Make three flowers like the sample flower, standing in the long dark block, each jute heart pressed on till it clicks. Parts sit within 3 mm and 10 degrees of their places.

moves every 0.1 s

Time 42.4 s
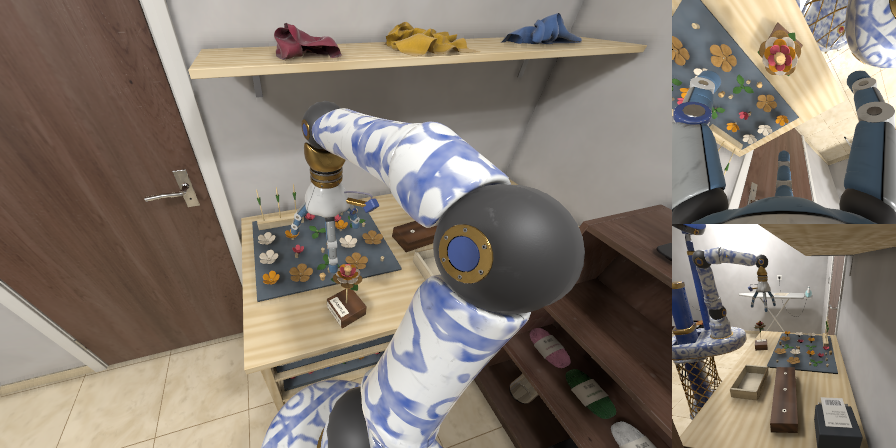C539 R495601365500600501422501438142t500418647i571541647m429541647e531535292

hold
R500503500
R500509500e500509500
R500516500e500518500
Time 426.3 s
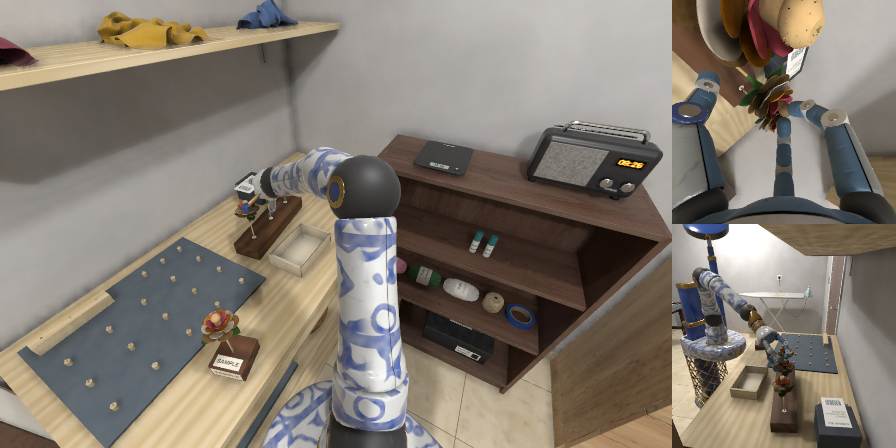C539 R443616440465553577478415548058t500418646i512507647m488507647e509548331

R501500500
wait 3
R499500500
hold
hold
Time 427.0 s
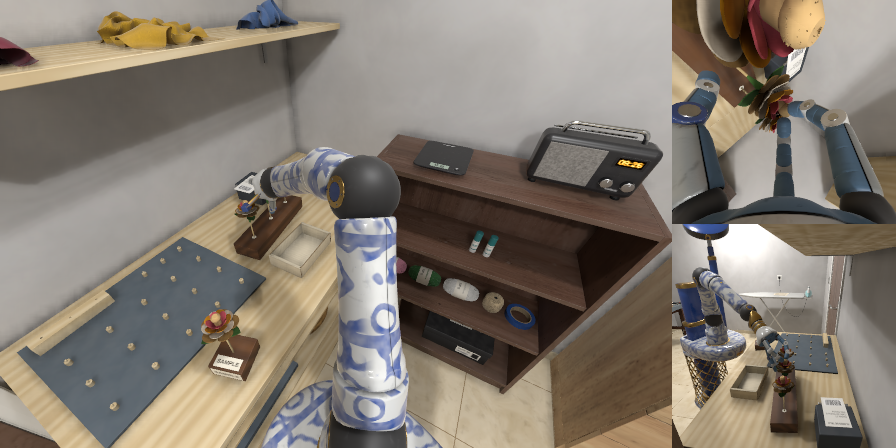C539 R443616440465553577478415548058t500418646i512507647m488507647e509548331

hold
R501499499
R501498498
R502497495
R504496492
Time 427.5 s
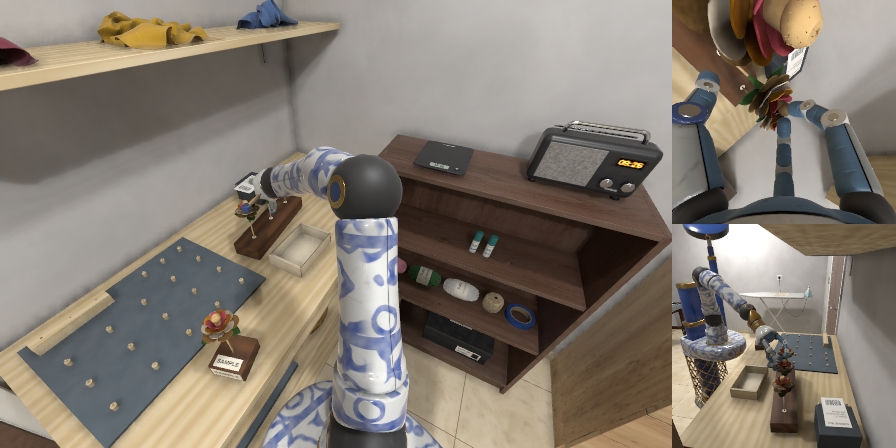C539 R444615439465553577478415548058t500418646i512507647m488507647e509548330

R507494485
R508494481
R506496486
R502499495
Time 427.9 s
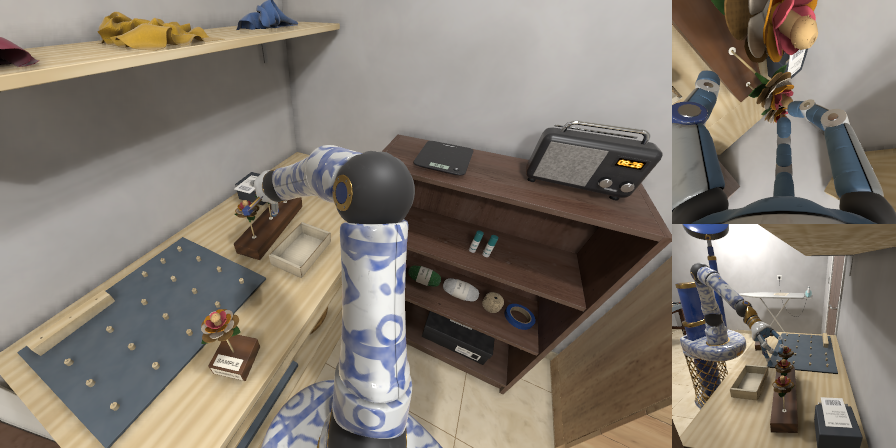C539 R447613433465553577478415548058t500418646i512507647m488507647e511544324

hold
hold
R500504506
R499509512
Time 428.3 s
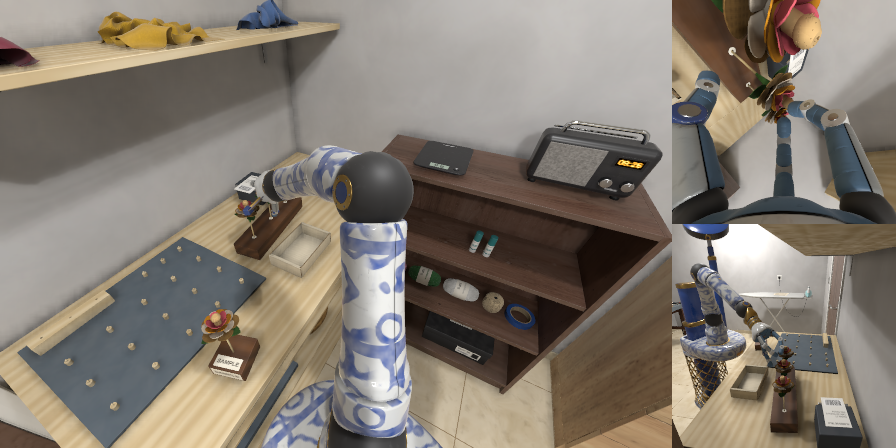C539 R447613434465553577478415548058t500418646i512507647m488507647e511544325

R497508513
R496503509
R497500506
R497500504
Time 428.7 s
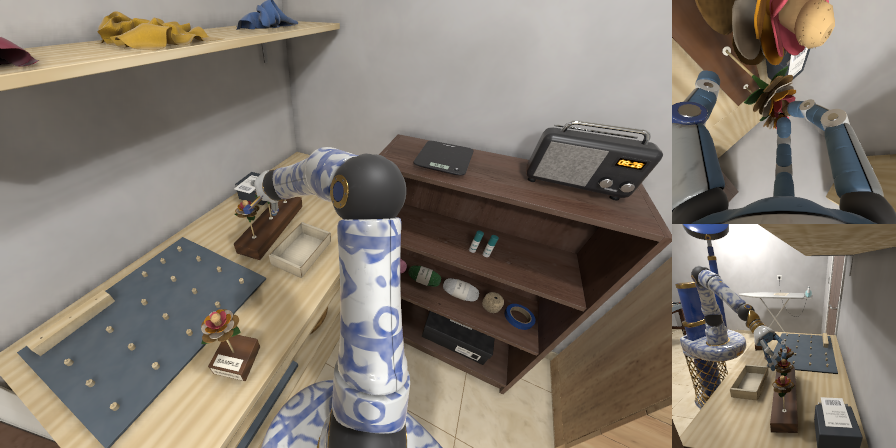C539 R445616438465553577478415548058t500418646i512507647m488507647e510547329

R497500502
R498500501
hold
R500499500
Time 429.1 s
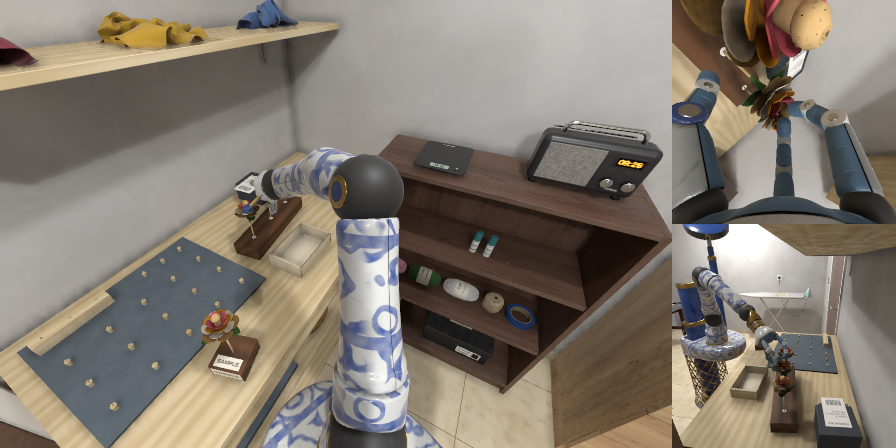C539 R444616439465553577478415548058t500418646i512507647m488507647e509548330

hold
hold
R498500501
R497500501
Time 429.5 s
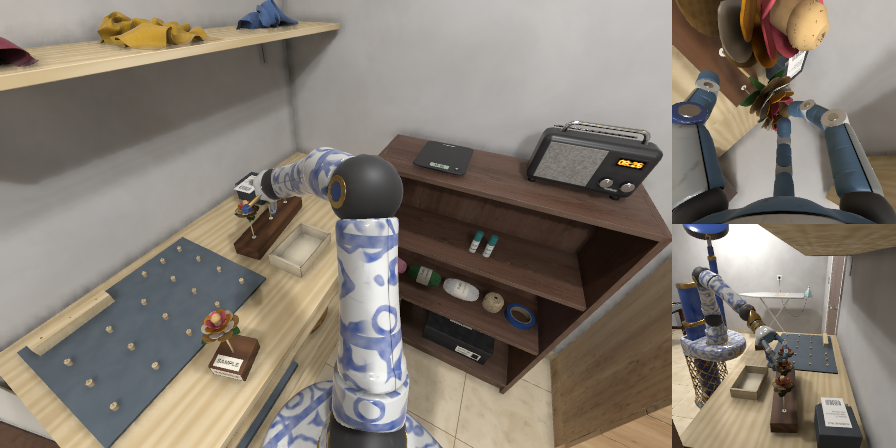C539 R444616439465553577478415548058t500418646i512507647m488507647e509548330

hold
hold
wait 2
R499499500
R499500501
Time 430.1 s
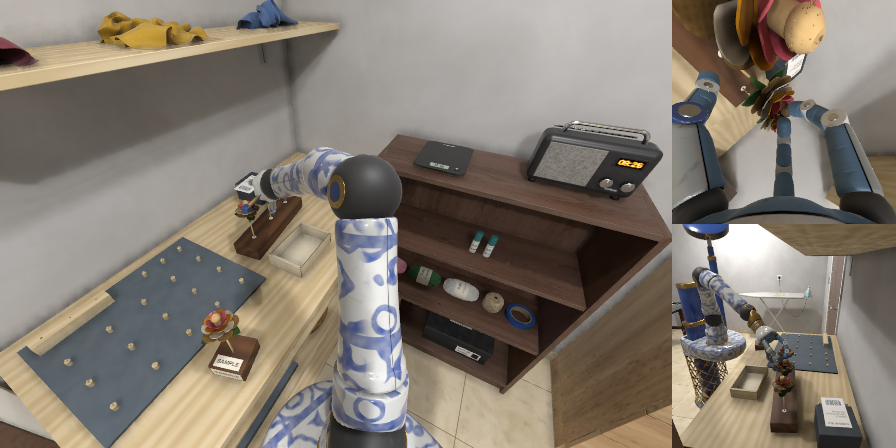C539 R444616439465553577478415548058t500418646i512507647m488507647e509548330

R499500501
hold
hold
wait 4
R499500501
